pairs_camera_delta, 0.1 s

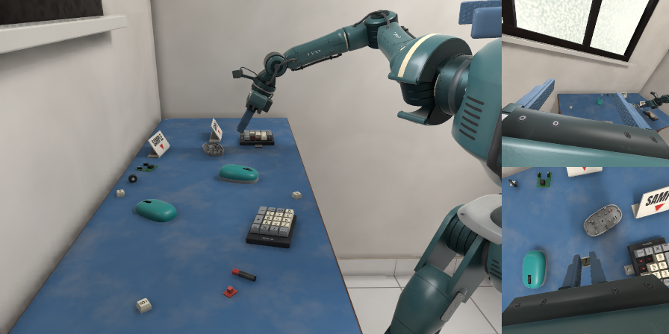R -27 -119 1189, -46 82 35, 3 -38 92, 16. L 197 -129 341, -93 -7 36, 36 -39 85, 110. Base. Camera 444, 0 -92 -38

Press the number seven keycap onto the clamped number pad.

R: position x=+19 y=-20 z=+61 rotation rx=+0.1 ry=-0.9 rz=-0.3 grip=-1 | L: position x=+0 y=+0 z=+0
